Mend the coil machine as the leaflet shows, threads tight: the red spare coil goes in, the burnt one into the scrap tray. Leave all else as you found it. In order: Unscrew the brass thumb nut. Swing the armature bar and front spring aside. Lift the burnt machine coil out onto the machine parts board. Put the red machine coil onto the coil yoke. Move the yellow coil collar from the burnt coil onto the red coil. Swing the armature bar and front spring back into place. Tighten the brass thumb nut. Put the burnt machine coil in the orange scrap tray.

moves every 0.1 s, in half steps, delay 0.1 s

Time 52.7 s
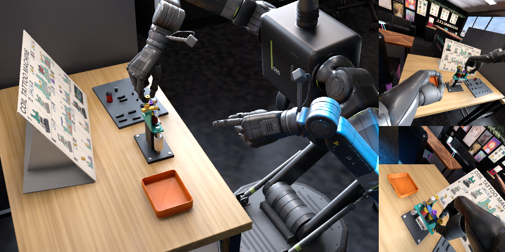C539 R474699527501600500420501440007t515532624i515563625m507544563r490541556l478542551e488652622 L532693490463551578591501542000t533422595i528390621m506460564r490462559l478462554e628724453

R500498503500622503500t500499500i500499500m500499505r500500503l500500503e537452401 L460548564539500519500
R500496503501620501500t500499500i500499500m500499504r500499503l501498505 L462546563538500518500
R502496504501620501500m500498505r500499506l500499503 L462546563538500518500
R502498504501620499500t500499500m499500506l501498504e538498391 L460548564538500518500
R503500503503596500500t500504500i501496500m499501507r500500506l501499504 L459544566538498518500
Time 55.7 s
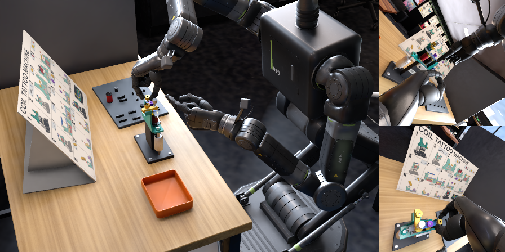C539 R473699528500600499406500533005t516533624i516562625m506544569r491540561l479540555e496645601 L501710544457486589590502543000t533422595i528390621m506460564r490462559l478462554e605767504

R503498503501530499500t500506498i500494498m500500503r500501502l500500502
R502498504501502499500t501512497i502489496m500500497r500501498l501501498
Rr500500497
R503498503500498500500t501511497m500500497r500500497l501501497
Rm500500497r500500497
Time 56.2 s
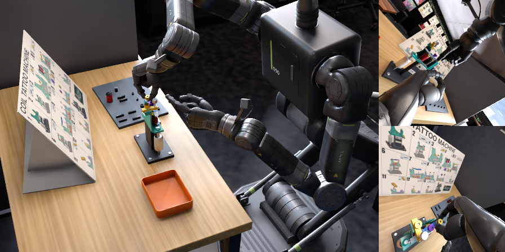C539 R473699527500600500415500553002t516535624i516559625m506543570r490540562l479540556e499646593 L501710543457486589590502543000t533422595i528390621m506460564r490462559l478462554e605767504

Ri501490497m500500497r500500497l500500498
Rt500511496m500500497r500500497l500500498
Rm500500497l500500498
Ri502489496m500500497r500501497l500501498 L502496504
Ri502488496m500500497l500501498
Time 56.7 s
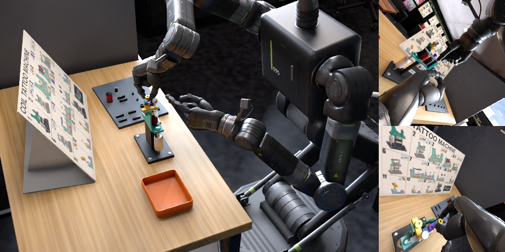C539 R474699527500600500415500552001t515535623i516559625m507544566r490540559l479540553e499646593 L501710543457486589590502543000t533422595i528390621m506460564r490462559l478462554e605767504

Rt501511497
L503498503
Rt501512496m500501499r499501499l500501499
hold
R500498503500476500500e497490519
R500498503500436500500
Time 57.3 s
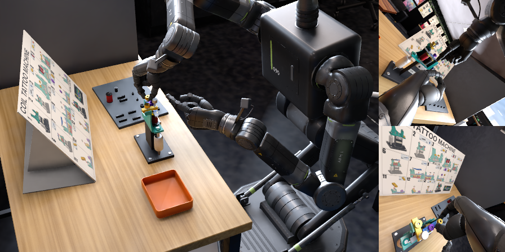C539 R474699527500600500415500552002t516535624i516559625m507545563r490542556l478542551e499646594 L502709544457486589590502543000t533422595i528390621m506460564r490462559l478462554e605767504

R502498504500400500500
R502498504500384500500e464508605
R500498503499380499500
R501498501499380499500e465534604
R501498501497382500500
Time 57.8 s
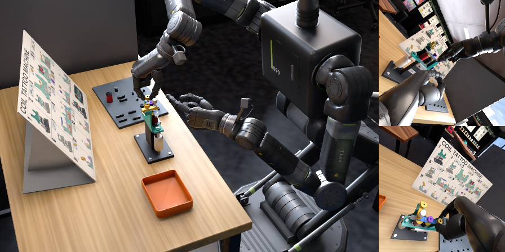C539 R474699528500600501402501482001t517536623i516559625m507545563r490542556l478542551e493646611 L502709544457487590590502543000t533422595i528390621m506460564r490462559l478462554e605767504

R501498501497382500500
R501498501497386500500e471564558
R501498501499388499500t498510497r500501500
R501496501497404500500t499507498i501492497
R501498501499444499500t500501500i500498500r500500499
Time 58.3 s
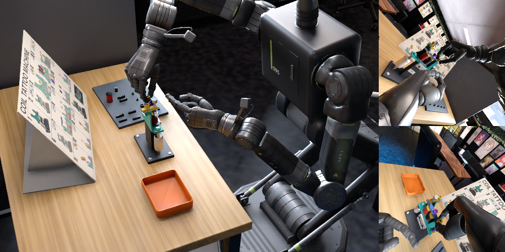C539 R473699528500600501458501409001t517536623i516559625m507545563r490542556l478542551e485659628 L501709544457487589590502543000t533422595i528390621m506460564r490462559l478462554e605767504

R501498501499492499500t501499500i500501500r500499500
R503498500500548500500t500498500i500501500
R503498500500586500500
R504498498500608500500
R503498500500616500500
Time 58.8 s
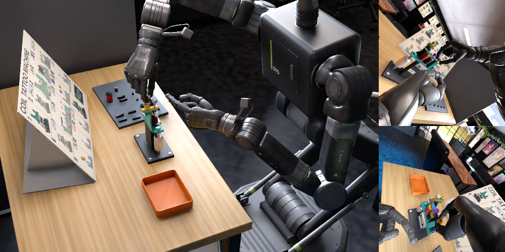C539 R473699528500600500447501415005t517534624i516562625m507545563r490541556l478542551e486657626 L501709544457486590590502543000t533422595i528390621m506460564r490462559l478462554e605767504

R503498500500620500500
R501496499501620501500e533450408
R501496499501620501500i500500499
R503496500501620501500e540470391
R501498501501620501500
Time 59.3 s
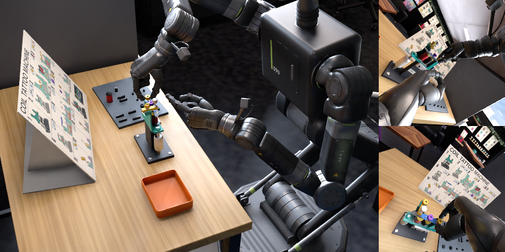C539 R473699528501600500401501485005t517533624i516561625m507545563r490541556l478542551e492648611 L501709544457486589590502543000t533422595i528390621m506460564r490462559l478462554e605767504

R501498501501612501500t499501501i500500501m499499511r500499510l501497509
R504498501500572500500t499498501i500499501
R504498501500522500500t499499500i500498501
R502498504501458499500t500503500i500499500e492490533
R500498503501414499500t500508498i501494498m500500499r500500499l500500499
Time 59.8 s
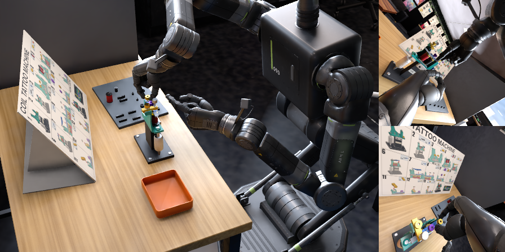C539 R473699527500600500415500552006t516532625i516561626m506543573r490540565l479539559e498647593 L501709543457486589590502543000t533422595i528390621m506460564r490462559l478462554e605767504

R502498504500388500500t501513496i502489496m500500497r500500497l500500497
R503498503500380500500t501515495i502487495l501500497e464514605
R501498501499378499500m500500497r500500497l501501497
R501496501499380499500t500513496m500500497r500500497e468538601
R501498501499380499500m500500497l500500498
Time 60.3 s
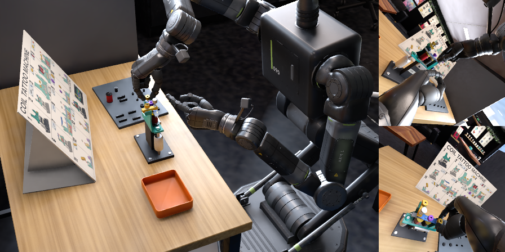C539 R474699528500600501404501472000t516536624i516559625m506544571r490540563l479539556e491648613 L502709544457487589590502543000t533422595i528390621m506460564r490462559l478462554e605767504

R501496501497382500500m500500497r500500497l500500498
R501498501497384500500m500500497l500500498
R501496501497390500500t500510497i501489497
R501496501499424499500t500504499i501495499m501500500r500501500e486544509
R501498501499470499500t500499500i501500500m500500502r500500501l500500501
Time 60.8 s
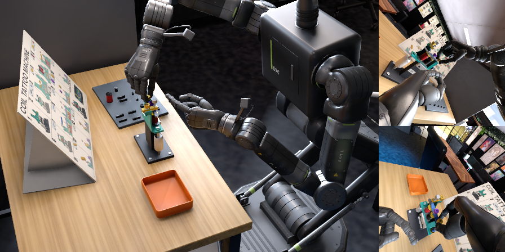C539 R473699528499600501466501406000t516536624i516559625m506544566r490540559l479540553e484662628 L501709544457487589590502543000t533422595i528390621m506460564r490462559l478462554e605767504

R503498500500528500500t500499500i500501500
R503498500500572500500t500498500i500501500
R503498500500602500500e523434478
R503498500500614500500i500501499
R501498499500618500500
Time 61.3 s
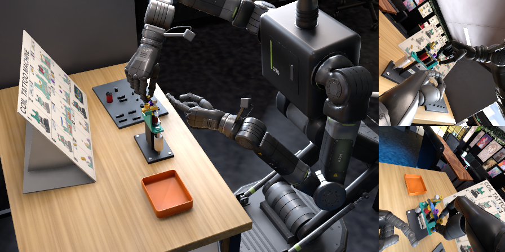C539 R474699528500600501446501416004t516534624i516562625m506544568r490540560l478540554e486658627 L502709544457486589590502543000t533422595i528390621m506460564r490462559l478462554e605767504

R501498499499620501500e532446415
R501498499499620501500
R501496501501622501500t499498500i499499501m500500502r500500502l500500502
R503498500503622500500e540484385
R503498500503620500500t499500500i499502501m500499505r500500504l501499504
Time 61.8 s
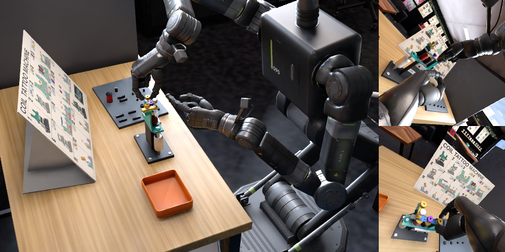C539 R473699528500600499400500497006t516533624i516562625m506544569r490540561l478540555e493646608 L502709544457487590590502543000t533422595i528390621m506460564r490462559l478462554e605766504

R503498500501590501500t499504500i500497500m500500505r500500505l501499504
R504498501t500503499i501497499m500500503r500500503
R503498503500508500500t500507498i501491498m500500499r500501500l500501500
Rt502511496i502488496m500500497r500500497l500500497
Rt502513496i502487496m500500497l501500497
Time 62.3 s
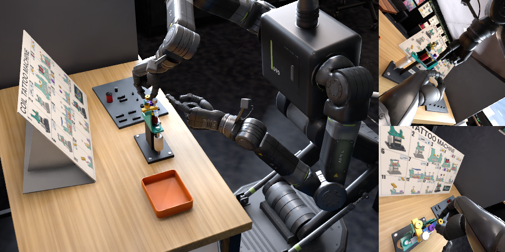C539 R473699527499600500415499553003t515534624i516560625m506544574r490540565l479539559e499646593 L502709544457486589590502543000t533422595i528390621m506460564r490462559l478462554e605767504

Rm500500497r500500497l501500497
Rt501513496m500500497r500500497l501501498
Rm500500497l500500498
Rm500500497r500500497l500500498
hold
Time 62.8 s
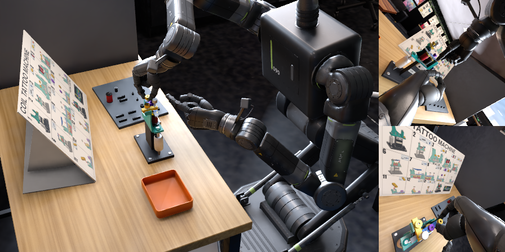C539 R473699527500600500415500552001t515535624i516559625m506544568r490540561l479540555e498646593 L502709544457486589590502543000t533422595i528390621m506460564r490462559l478462554e605767504

R503496503m500500497r500501497l500501498
hold
Rm500500497l500501498
Rr499501498
hold
R503498503500490500500m500501499r499501499l500501499
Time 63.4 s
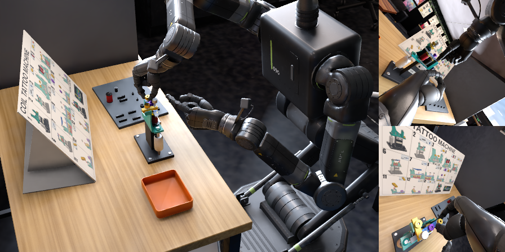C539 R474699527500600500415500552001t515535624i516559625m506544564r490541557l479541552e499646593 L501709544457486589590502543000t533422595i528390621m506460564r490462559l478462554e605767504

R503498503500454500500e489490539 L499496499
R501498501499414499500 L496496496
R501496501499388499500
R503498503499382499500e462518604
R503498503500380500500t500507498i501491497r500501500
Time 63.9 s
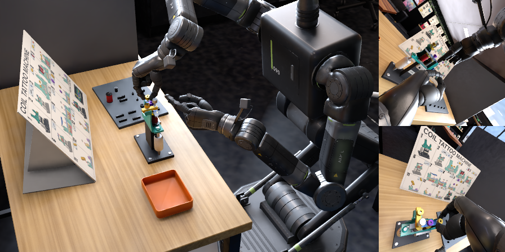C539 R474699527500600500400500509001t516536624i516559625m507545563r490542556l478542551e494646604 L501709543458487590590502543000t533422595i528390621m506460564r490462559l478462554e604766503

R503498503500380500500t500508497i501490496e468540598
R501498501500380500500t500509497i502488496
R501496501499382499500t500511497i502486495
R501498501499386499500
R501498501497394500500t500508497i502489496e478562524
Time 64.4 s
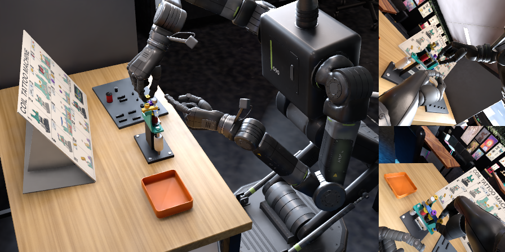C539 R474699528500600501437501423001t516536624i516559625m507545563r490543556l478542551e487656625 L501709543457487589590502543000t533422595i528390621m506460564r490462559l478462554e604766503

R503498500497430500500t500503499i501496499
R503496500499476499500t500499500i500501500
R503498500501532499500t500499500
R503498500501576499500t500498500i500502500
R503498500500604500500e524432476
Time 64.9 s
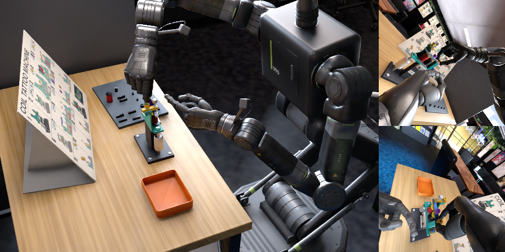C539 R473699528500600500474500403004t516534624i516561625m507545563r490543556l478542551e484663628 L501709543457487589590502543000t533422595i528390621m506460564r490462559l478462554e604766503

R503498500499616501500
R503498500499618501500
R501498499500622500500e533448411
R500498500501620501500
R500498500501620501500e540468391
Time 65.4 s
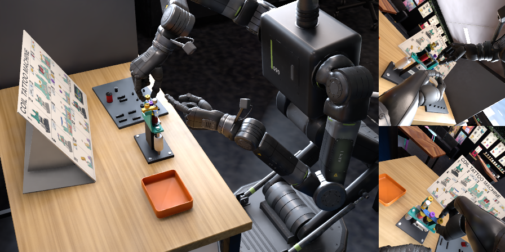C539 R474699528501600499408501461006t516533624i516562625m507545563r490543556l478542551e490649617 L501709543457487590590502543000t533422595i528390621m506460564r490462559l478462554e604766503

R504498501501620501500m500500502r500499501l500499501
R504496501501620499500t499500500m500498508r500498507l501498506
R504498501501586499500m500499511r500498510l501498509
R501498501501540499500t500505499i500495499m500499508r500499507l501499506
R502500504501476501500t500502500i500497500m500501504r500500504l500500504e497492519
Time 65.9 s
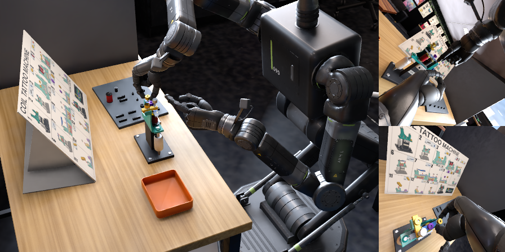C539 R474699527500600500415500553005t515533624i516562625m507543572r490540564l479539558e499646593 L501709543457486589590502543000t533422595i528390621m506460564r490462559l478462554e604767503

R502498504500424500500i500497499r500500501l500500501
R502498504500392500500t501506498i501493497m500500498r500500499l500500499
R503498503500382500500t501512496i502488496m500500497r500500497l501500497e464510605
R501498501500380500500i502488496m500500497
R503496500499380499500m500500497r500500497l501501497e466534602
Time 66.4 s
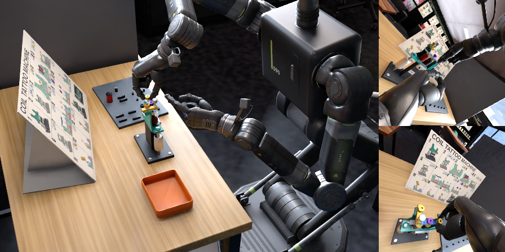C539 R474699528500600500400500497001t516536623i516559624m507544572r490540564l479539558e494646607 L501709543458487590590502543000t533422595i528390621m506460564r490462559l478462554e604766503

R503496500499382499500t500511497i502488496m500500497r500500497
R504496501499384499500m500500497l500500498
R504498501500386500500m500500497r500500497l500500498
R501498501499390501500
R501496501497410500500t502510497m500500497r500501497l500501498
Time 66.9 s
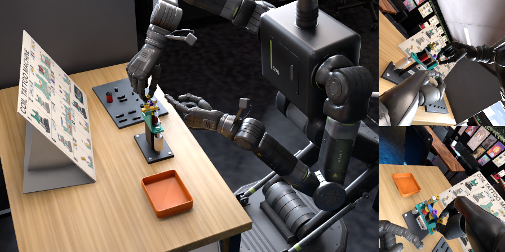C539 R474699528501600501445501416000t514537624i516559625m507544568r490540560l479540554e486657626 L501709543457487590590502543000t533422595i528390621m506460564r490462559l478462554e604766503

R501494501497448500500e486546498
R503492500500480500500t503511496m500500497r500501498l500501498
Rt502509497i501490497r500501498
Rt501504498i500495498m500501498
Rt501503499i501496499m500501500r500501499
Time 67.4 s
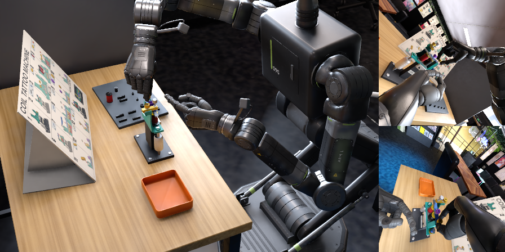C539 R474698528500600500483500401001t515536624i516559625m507544564r490541557l478541552e483666627 L501709543457487589590502543000t533422595i528390621m506460564r490462559l478462554e604766503

Rr500501501
Rl500500501
R501498501m499499501
hold
hold
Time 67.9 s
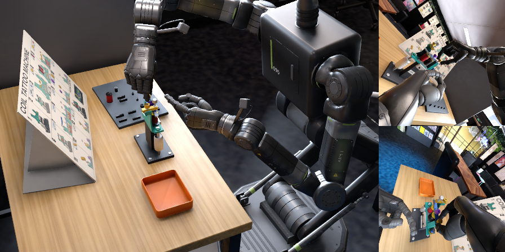C539 R474698528500600500483500401002t515535624i516560625m506544564r490543557l478541552e483666627 L501709543457487589590502543000t533422595i528390621m506460564r490462559l478462554e604766503

hold
hold
R503498500 L501498499
hold
hold
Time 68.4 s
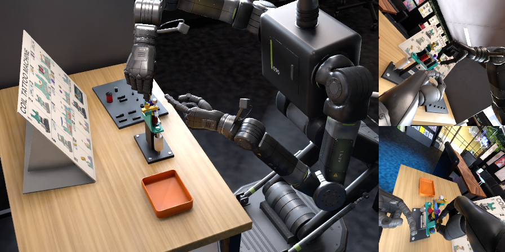C539 R474698528500600500483500401002t516535624i516560625m506544564r490543557l478541552e483666627 L501709543457487590590502543000t533422595i528390621m506460564r490462559l478462554e604766503

hold
R501500499
R501502499t500503499i500496499
R501502499500506500500t500501500i500499500
R503500500499516501500t500499500i500501500
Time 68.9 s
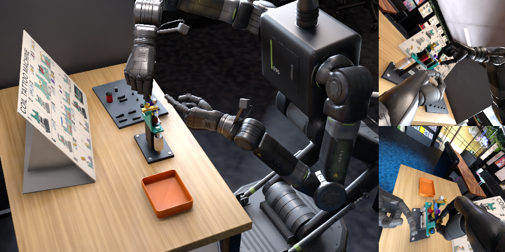C539 R474699527500600500483500401002t515535624i516559625m506544564r490543557l478541552e483666627 L501709543457487589590502543000t533422595i528390621m506460564r490462559l478462554e604766503

R501496501499542501500t500499500i500502500
R503498503500568500500t500498500i500502500
R503498500500584500500t501498500i500503500
R504498498500588500500t500497500m500500501r500499501l500499501e517450470
R501498499500590500500t500497500i499503500m500500502r500498504l501499504
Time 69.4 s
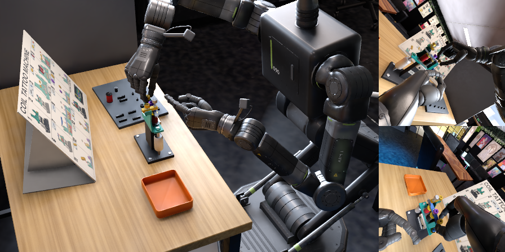C539 R474699528500600500448500415006t515532624i516562625m506544564r490543557l478541552e485661627 L501709543457487590590502543000t533422595i528390621m506460564r490462559l478462554e604766503

R503496497500586500500m500499507r500499504l500500503
R512498481500564503500t500498500r500499503l500500503e520464437
R518500465497538506500m500500504r500500502e518474438
R520506464499516504500m500501503r500500502l500500502
R513512474499508504500m500500502r500500502
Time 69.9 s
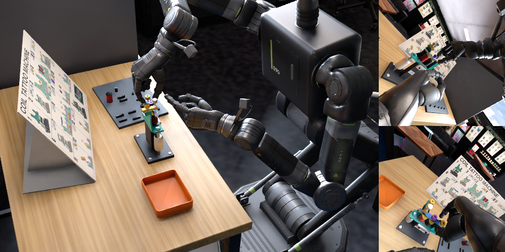C539 R475699524499600499409499458010t515529624i515565625m506543571r490541562l478541556e489651614 L501709543457486589590502543000t533422595i528390621m506460564r490462559l478462554e604766503

Rm500500502r500500502 L501496501
Rm500500502r500499503l501498502
hold
Rt500501500i500498500
R503498500t500504500i500496500
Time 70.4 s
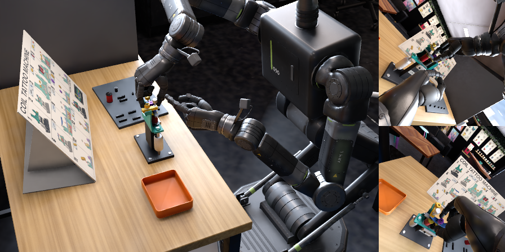C539 R476701521497600499408497461010t515529624i515565625m506543574r490540566l479539559e490651610 L501709543457486589590502543000t533422595i528390621m506460564r490462559l478462554e604767503

Ri500496500
Ri500495500
Rt499503500i500495500
hold
Rt500503500i500499500
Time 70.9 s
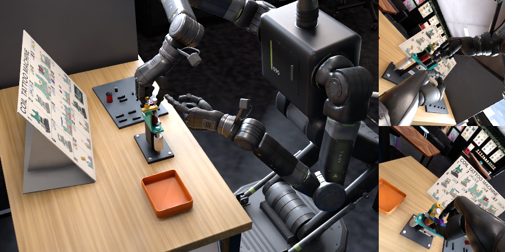C539 R476701521497600499408497461004t515533624i516559626m506543574r490540566l479539559e490651610 L501709543457486589590502543000t533422595i528390621m506460564r490462559l478462554e604767503

Rt501503499i501495498
Rt501507498i501492497m500500497r500500497l500501498
Rt501505498i501493498l501500497
Rt501506498m500500497r500500497l501500497
Rm500500497r500500497l501500498
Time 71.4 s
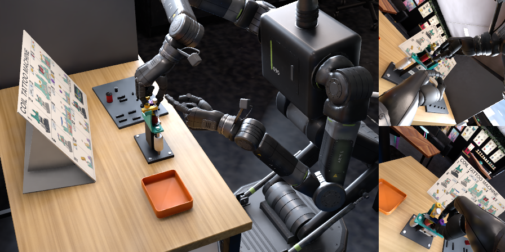C539 R477701521497600499408497461002t515534624i516557625m506543572r490540564l479539558e490651610 L501709543457486589590502543000t533422595i528390621m506460564r490462559l478462554e604767503

Ri501494498m500500497r500500497l500500498
Rt500506499m500500497r500500497l500500498
Ri501493498m500500497r500500497l500500498
Rt500507498m500500497l500501498
Rt501508498m500500497r499501498
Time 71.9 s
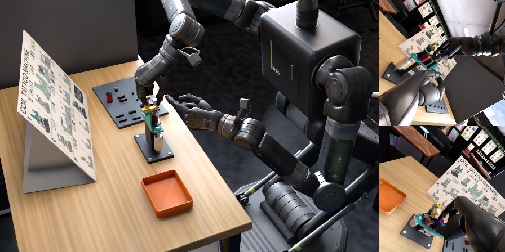C539 R477701521497600499408497461002t515534624i516557625m506544568r491540559l479539554e490651610 L501709543457486589590502543000t533422595i528390621m506460564r490462559l478462554e604767503

R501496501503500500500i501493498m500500497l500501498
R501496501504498501500r500501499
R501494501507496504500t501508497i502492497m500501498r500501499l500501499
R501494501507496504500m500501498r500501499l500501499
R501492501506496503500i501491497
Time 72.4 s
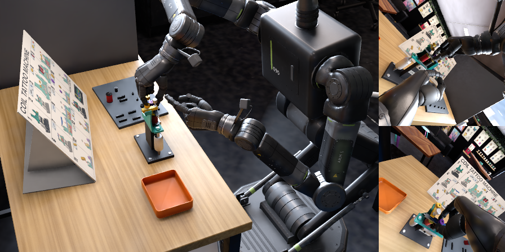C539 R477700521496600501408497460002t516534624i516557625m506544564r490541558l479541552e490651609 L501709543457486589590502543000t533422595i528390621m506460564r490462559l478462554e604767503

Rt501509497r500501499
R501496501501494501500
R503496503500488500500t501510497i502490496r500501499
R506498505500482500500t501511497r499501499
R506498505499478499500
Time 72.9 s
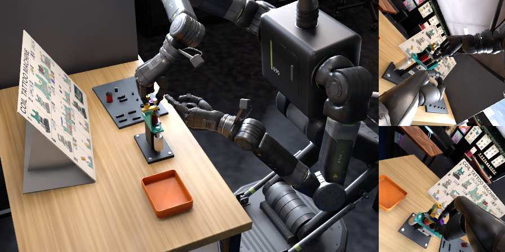C539 R477700521495600504411497454002t516534624i516557625m507545563r490542556l478541551e490651610 L501709543457486589590502543000t533422595i528390621m506460564r490462559l478462554e604767503

R506498505500476500500i501490497
R506498505499476499500
R507498507497472500500t500512496i501489496
R509498508496466499500t500512496i502487495
R508496510499460499500e489516539
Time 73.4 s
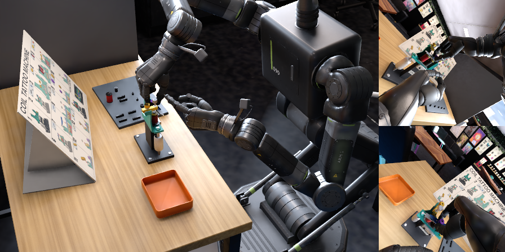C539 R478700521495600502421497439001t516535624i516557625m507545563r489543556l478541551e488653614 L501709543457486589590502543000t533422595i528390621m506460564r490462559l478462554e604767503

R509498511499458499500e490516537
R508496510499458499500e492516533
R508498512499456499500
R506498511500456500500
R506500511500456500500
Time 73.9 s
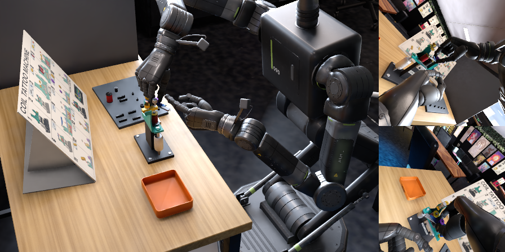C539 R480700523495600499446497416001t516535624i516557625m507545563r489543556l478541551e486657623 L501709543457487590590502543000t533422595i528390621m506460564r490462559l478462554e604766503

R503498511500456500500
R505498513500456500500
R505498513500456500500
R502498513500458500500
R502498513499456499500
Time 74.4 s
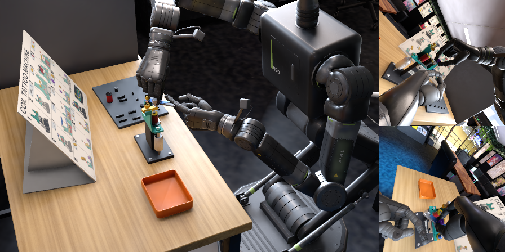C539 R481700526496600498483497402001t516535624i516557625m507545563r489543556l478541551e483666628 L501709543457487589590502543000t533422595i528390621m506460564r490462559l478462554e604766503

R502498513500456500500
R501498511500456500500e494524500
R501498511500458500500e495518493
R498498511501458499500e495520490
R498498511501458499500e497516489
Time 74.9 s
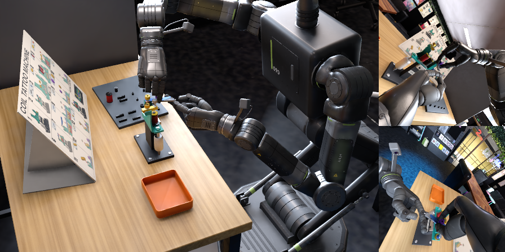C539 R481700528497600496514497401001t516535624i516557625m507545563r489543556l478541551e482670628 L501709543457487589590502543000t533422595i528390621m506460564r490462559l478462554e604766503

R499498510500464500500e497516486
R500500506499474501500
R500500503499486501500
hold
R500500500501498501500
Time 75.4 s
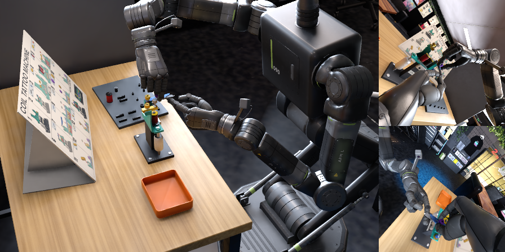C539 R481700530497600495539496408001t516535624i516557625m507545563r489543556l478541551e481674626 L501709543457487590590502543000t533422595i528390621m506460564r490462559l478462554e604766503

hold
hold
Li501500500
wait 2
Rt500506498i501494498
Rt500499500i500499500
Ri500501500
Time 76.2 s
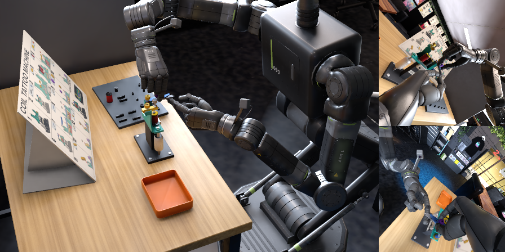C539 R481700530497600495540497408001t516535624i516557625m507545563r489543556l478541551e481674626 L501709543457487590590501543000t533422595i529390621m506460564r490462559l478462554e604766503

R501498501t500499500i500501500 Li501500500
Rt500498500i500502500
Rt500497500i500503500
Rt499497500i499503500
Rt499499500i499503500m500500501r500500501
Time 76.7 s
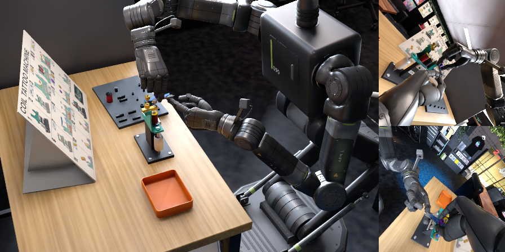C539 R480700530497600496540497408006t517531624i516560625m507545563r489543556l478541551e481674626 L501709543457487589590502543000t533422595i529390621m506460564r490462559l478462554e604766503

Rt499499500i499503500m500500502r501497503l501498503
Rm500499507r500498506l501498505 Li499500500
R501486499500506497500t500495500i500506500m500499505r500499504l500499504
R500466497501520493500m500499507r500500503l500499502
R498456496501538493500t499496501m500500505r500500502l500500502
